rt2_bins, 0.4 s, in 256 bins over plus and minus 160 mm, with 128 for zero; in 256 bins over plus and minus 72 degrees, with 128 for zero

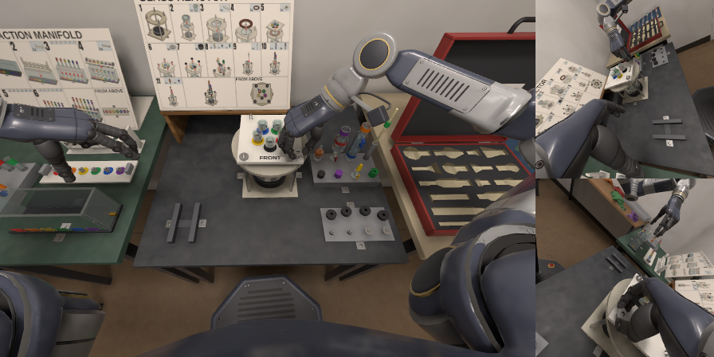R 424 -109 175, 0 0 -100, -10 99 0, 16, tips 15 31 124, 24 61 125, 6 63 125, -10 42 56, -22 42 51. L 368 295 244, 0 -1 -100, -43 90 -1, 96, tips 15 11 123, 24 -105 124, 6 -105 125, -10 -40 66, -22 -39 59. Base. Camera 102 -5 570, 53 -5 -84, -8 -100 0

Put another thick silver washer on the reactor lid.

0 128 128 123 128 128 128 252 128 125 129 128 129 128 128 129 128 128 128 128 128 128 128 128 128 128 128 128 128 0 128 128 128 128 128 128 128 128 128 128 128 128 128 128 128 128 128 128
